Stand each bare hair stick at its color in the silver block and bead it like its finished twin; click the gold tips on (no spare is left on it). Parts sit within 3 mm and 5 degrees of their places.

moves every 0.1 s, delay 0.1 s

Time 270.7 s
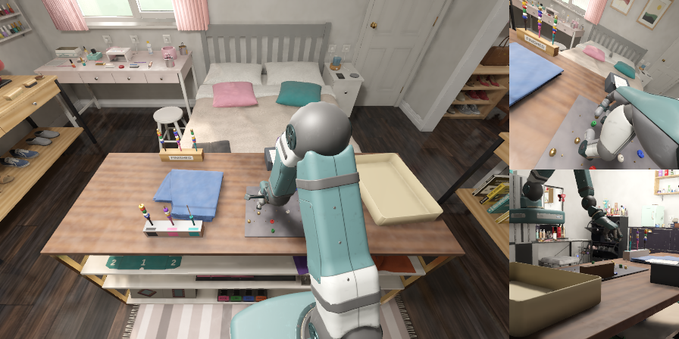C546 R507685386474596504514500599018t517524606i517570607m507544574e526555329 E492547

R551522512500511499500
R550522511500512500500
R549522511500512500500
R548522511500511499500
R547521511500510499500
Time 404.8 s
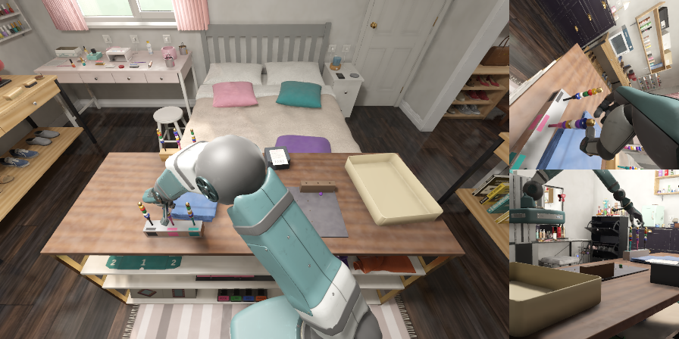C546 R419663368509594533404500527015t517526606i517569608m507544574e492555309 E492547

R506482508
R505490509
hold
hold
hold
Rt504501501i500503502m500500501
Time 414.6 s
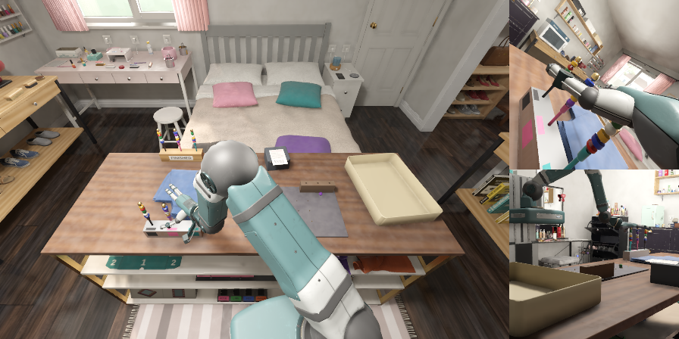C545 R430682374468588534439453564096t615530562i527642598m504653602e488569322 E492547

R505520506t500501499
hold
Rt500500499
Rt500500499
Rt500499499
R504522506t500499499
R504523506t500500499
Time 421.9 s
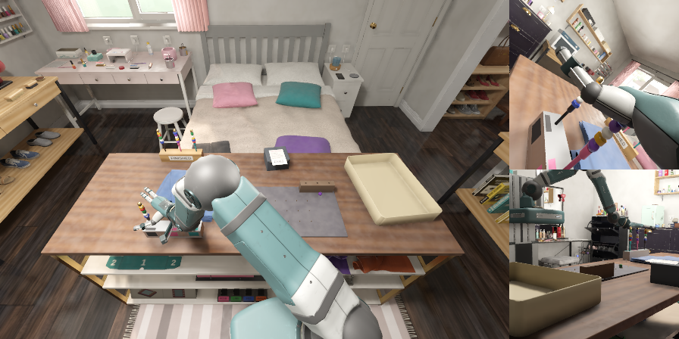C545 R408682372465589530432454557094t618539542i527642598m504653602e480574320 E492547

R504524507t500501499
hold
R504522506
R504517506t500501499
R503512507t500500499
R503507507
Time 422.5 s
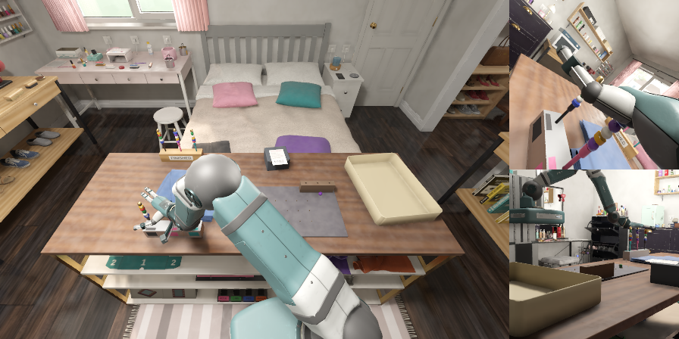C545 R409682371466589529432455558092t618540541i527642598m504653602e481573319 E492547

R503504507t500500499
R504503507t500501499
R504504507
R504510507
R504515507t500500499
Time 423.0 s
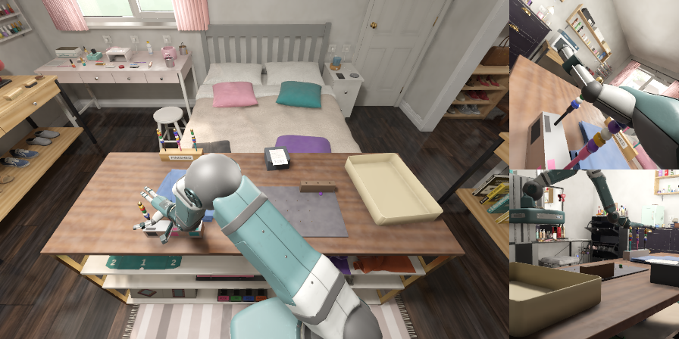C546 R409681371465589530433454557092t618541540i527642598m504653602e482573318 E492547

R505520506t500500499
R505524507
R505524507t500501499
hold
hold
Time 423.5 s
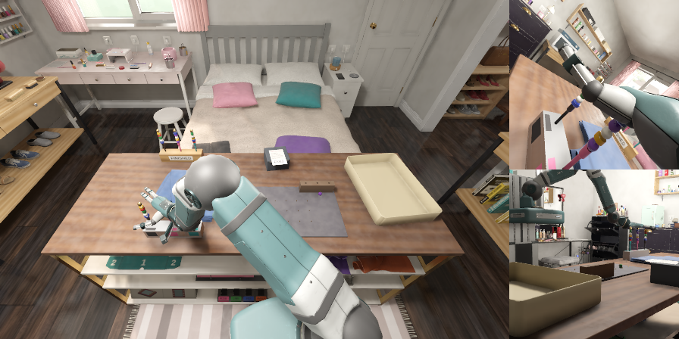C545 R409682372465589530432454557091t618541539i527642598m504653602e480574320 E492547

R504525506t500500499
R503527506t500500499
hold
R503528506t500501500
Rt500501499
hold
Rt500500499
hold
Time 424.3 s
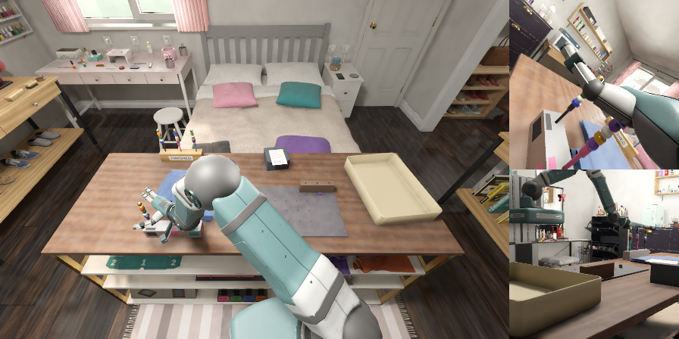C545 R409682372466589529432455558090t618542536i527642598m504653602e480574320 E492547

R503527507
R503521507
R503515506
R502509506t500500501
R503505506
R503503507
Rt500500499
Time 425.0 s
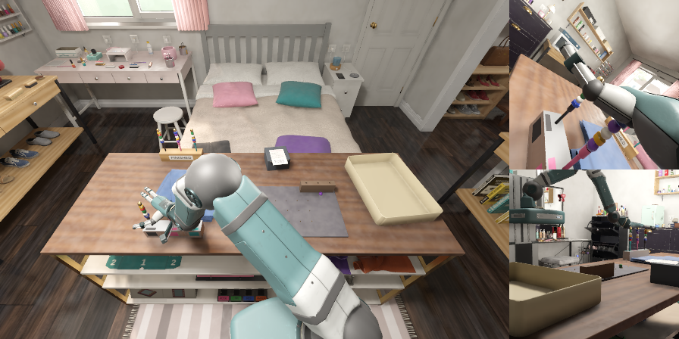C546 R410681371466589530432455558090t618542537i527642598m504653602e482573318 E492547

R504509507t500500499
R505516507
R505522507t500500501
R505528507t500500501
R505529507
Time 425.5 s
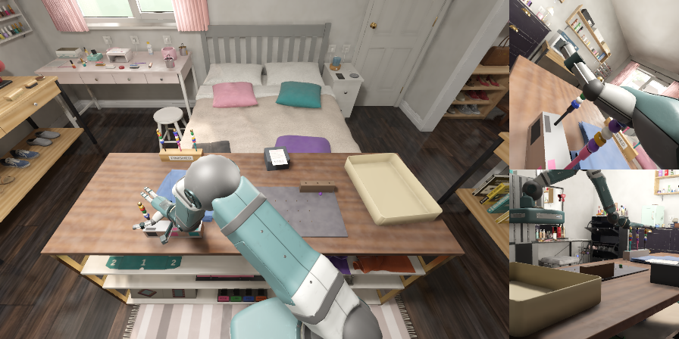C545 R408682372464588530433453557090t618542537i527642598m504653602e480575320 E492547

Rt500500499
Rt500500499
R503528506t500499500
R503527506t500500501
R503521506t499500500
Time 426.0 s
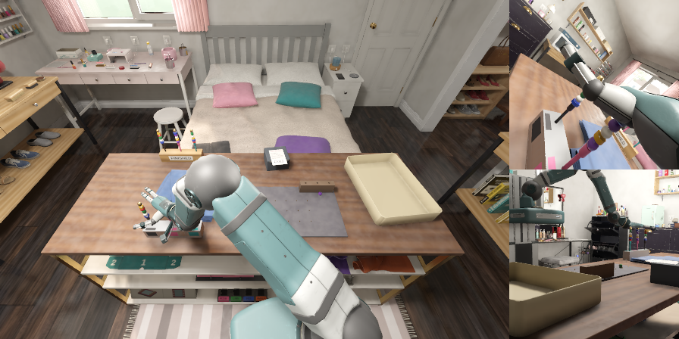C545 R409682372466589530432455558091t618542537i527642598m504653602e480574320 E492547

R503514506t500501500
R502508507
R503502507t500501501
R503502507t500500499
Rt500499499
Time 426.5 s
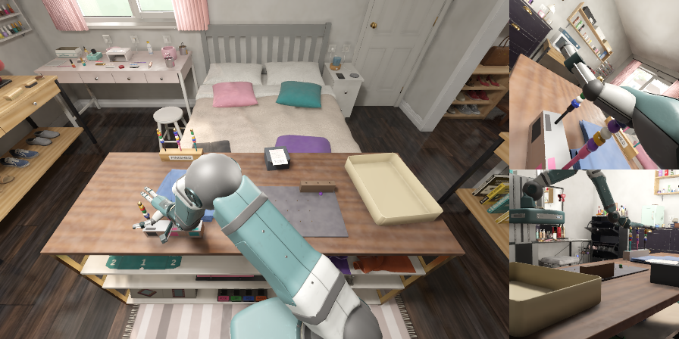C546 R410681371466589530432455558090t618543537i527642598m504653602e482573318 E492547

R504503507t500499500
Rt500500501
hold
R505502507
R505497507t500500499
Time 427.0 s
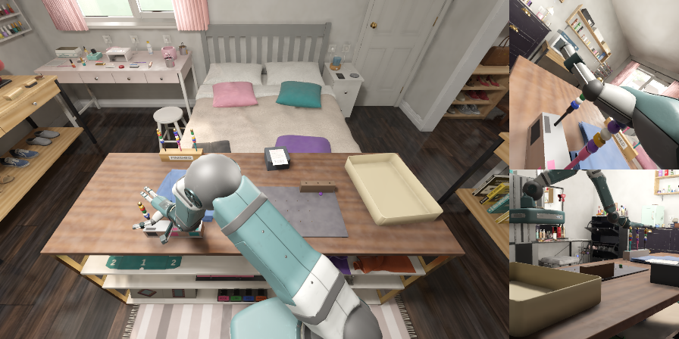C546 R409681371464588530433453557090t618542537i527642598m504653602e482573318 E492547

R504491508
R504487508t499500500
R505485508t500500501
R505485507t500501501
R505485508t500501501
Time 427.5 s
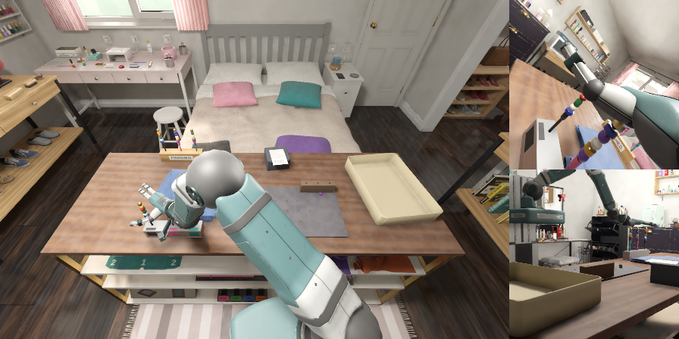C546 R409676371464588530433453557090t618543537i527642598m504653602e484569316 E492547

R505492508t500500499
R505498508
Rt500499499
Rt500500501
R503502508
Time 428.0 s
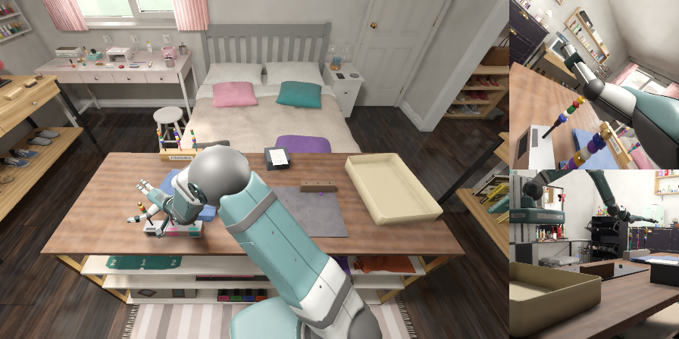C546 R409671371464588530433453557090t618543537i527642598m504653602e486566315 E492547

R492501508499498499500
R479501507497496497500t500500499
R469500507496495496500t500500499
R466498507496495496500
R472499507497496497500t500500501
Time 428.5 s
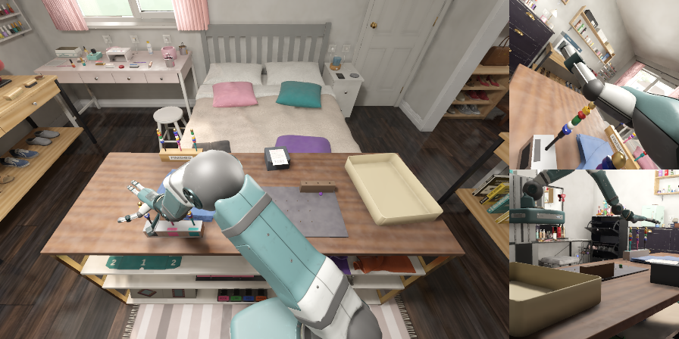C546 R398670370467591525428459556090t618543537i527642598m504653602e481569314 E492547

R481500507498497498500
R490500508
R497500508499499500500
R501501508499499500500t500500499
hold
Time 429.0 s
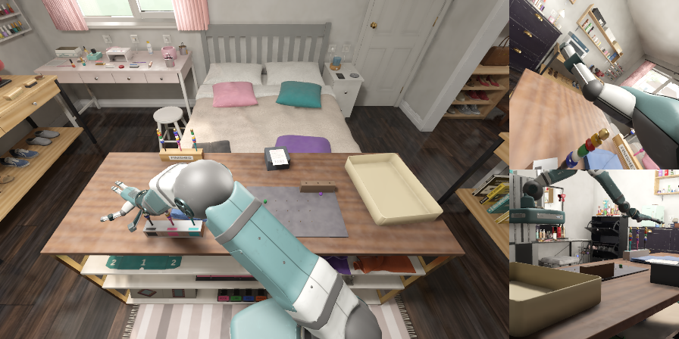C546 R389670370470593522425463555090t618543538i527642598m504653602e479572313 E492547

hold
Rt500500501
R504504509
R504515511t500500501
R504526513t500500499
R504528512t500499499
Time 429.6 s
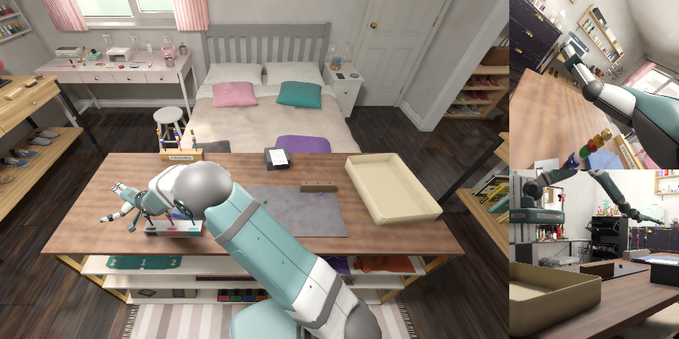C546 R388673370470593522425463555090t618543538i527642598m504653602e477576315 E492547

R504524510t500500499
R505518509
R505513508t500501501
R505511508
R505513508
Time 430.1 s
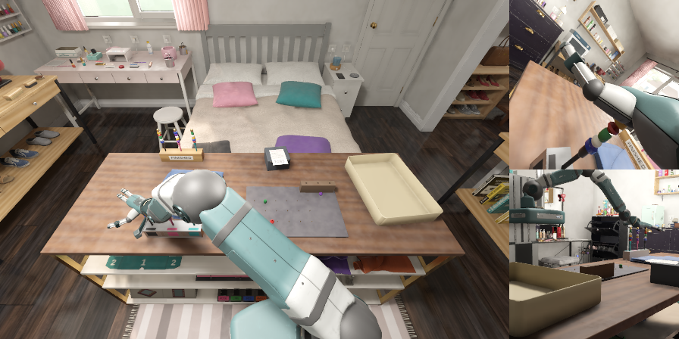C546 R388682371470593522425462555090t618543537i527642598m504653602e475581316 E492547

R504516509t500499499
R504518508
R505522507
R505525507t500500501
R505526507
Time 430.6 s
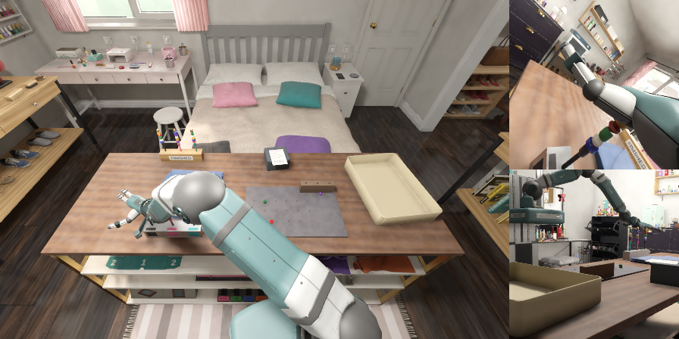C545 R387683372470593522425463555090t618542537i527642598m504653602e473583318 E492547

hold
Rt500500499
Rt500500499
R504524507
R504518507t500500501
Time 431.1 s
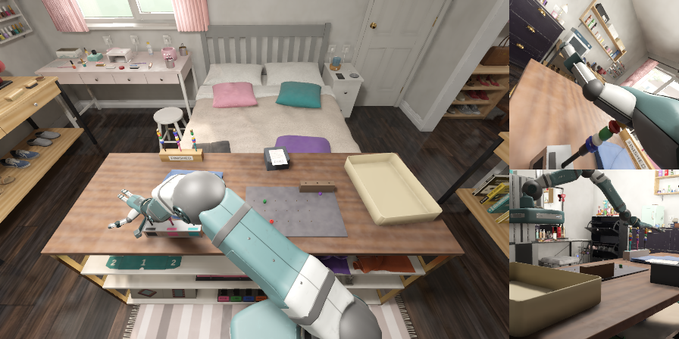C545 R387683372471593522424464555090t618542537i527642598m504653602e473583318 E492547

R503511507
R503506507
R503500506
R503496506t500500499
R503492508
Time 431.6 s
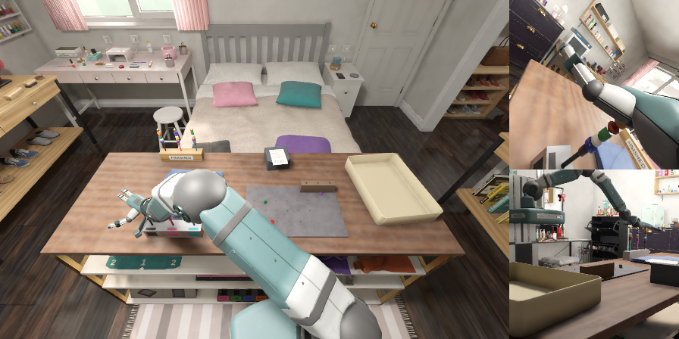C546 R388681371471593522425464555090t618543538i527642598m504653602e475580316 E492547

R505483508
R509474508499500500500
R519467507498501499500t500501501
R531465507497502497500
R540467506496502495500
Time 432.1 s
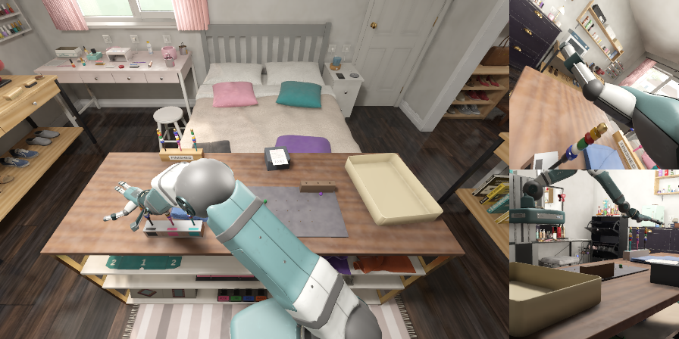C546 R394667370472594521425465557090t618543538i527642598m504653602e482568313 E492547

R544469506495503494500t500499499
R544472506494503494500
R541475506495503495500
R534482507496502496500
R526488508496502497500t500501501
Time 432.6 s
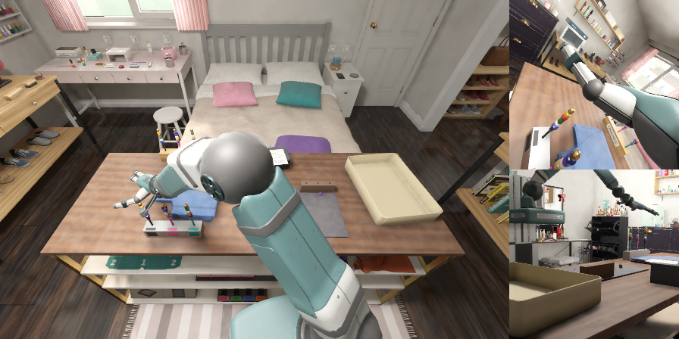C546 R413652368482597515427476564091t618542537i527642598m504653602e495552307 E492547

R517493509497501498500
R512496509
Rt500500499
hold
Rt500499499
